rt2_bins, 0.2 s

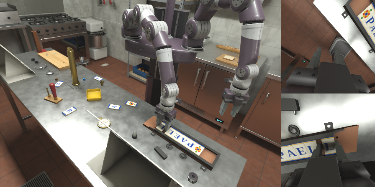R 405 154 27, -1 -1 -100, -35 -94 1, 43. L 302 434 143, -1 0 -100, 25 -97 0, 43. Base. Camera 1039 241 639, -79 -27 -55, -37 93 6

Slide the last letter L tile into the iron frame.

0 128 128 130 128 128 128 138 128 125 128 128 128 127 138 128 128 128
